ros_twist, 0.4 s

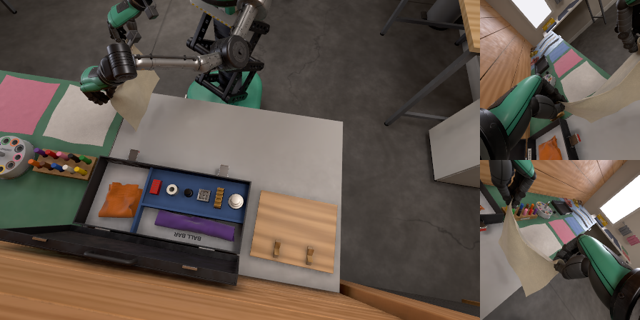R 483 8 1069, 13 -9 -99, 81 -56 16, 0, tips 16 44 123, 22 56 126, 5 55 124, -13 50 121, -28 52 109. L 650 102 1067, 7 -13 -99, -42 90 -15, 0, tips 12 -43 123, 22 -48 125, 2 -48 126, -12 -47 122, -27 -49 110. Base. Camera 758 676 1687, -28 -20 -94, -62 79 1

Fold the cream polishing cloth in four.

right_twist: {linear: {x: 0.010, y: -0.018, z: -0.052}, angular: {x: 0.00, y: 0.00, z: -0.02}}
right_gripper: {position: 0.000}
right_thumb: {thumb_x: 0.000, thumb_y: 0.000, thumb_z: 0.000}
right_index: {index_x: 0.000, index_y: 0.000, index_z: 0.000}
right_middle: {middle_x: 0.000, middle_y: 0.000, middle_z: 0.000}
right_ring: {ring_x: 0.000, ring_y: 0.000, ring_z: 0.000}
right_little: {little_x: 0.000, little_y: 0.000, little_z: 0.000}
left_twist: {linear: {x: 0.013, y: -0.015, z: -0.052}, angular: {x: 0.01, y: -0.01, z: 0.02}}
left_gripper: {position: 0.000}
left_thumb: {thumb_x: 0.000, thumb_y: 0.000, thumb_z: 0.000}
left_index: {index_x: 0.000, index_y: 0.000, index_z: 0.000}
left_middle: {middle_x: 0.000, middle_y: 0.000, middle_z: 0.000}
left_ring: {ring_x: 0.000, ring_y: 0.000, ring_z: 0.000}
left_little: {little_x: 0.000, little_y: 0.000, little_z: 0.000}
cmd_vel: {linear: {x: 0.000, y: 0.000}, angular: {z: 0.000}}
